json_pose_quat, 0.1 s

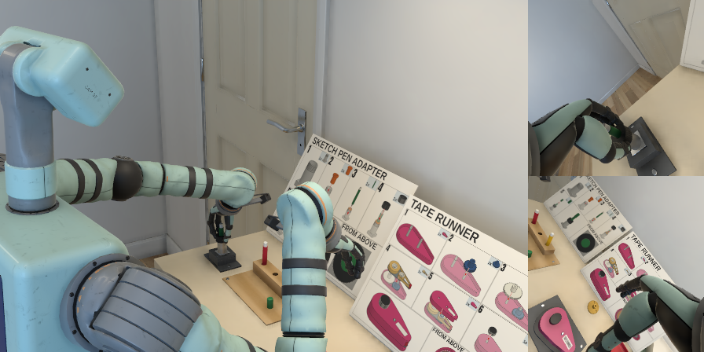R 499 -133 225, 0 0 -100, 100 0 0, 81, tips 13 -10 103, 18 89 104, 3 90 105. L 627 366 72, 0 0 -100, -7 -100 -1, 22, tips 12 -23 104, 20 -58 105, 5 -58 105. Camera -273 -811 851, 61 69 -38, 75 -66 0
{"right": {"position": [0.499, -0.133, 0.225], "rotation": [0.000, -0.707, -0.707, 0.001], "gripper": 0.081, "thumb": [0.013, -0.010, 0.103], "index": [0.018, 0.089, 0.104], "middle": [0.003, 0.090, 0.105]}, "left": {"position": [0.627, 0.366, 0.072], "rotation": [0.003, -0.999, 0.036, -0.001], "gripper": 0.022, "thumb": [0.012, -0.023, 0.104], "index": [0.020, -0.058, 0.105], "middle": [0.005, -0.058, 0.105]}}

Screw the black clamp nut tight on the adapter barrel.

{"left": {"gripper": 0.007, "thumb": [0.014, -0.042, 0.098], "index": [0.019, -0.046, 0.102], "middle": [0.005, -0.048, 0.102]}}
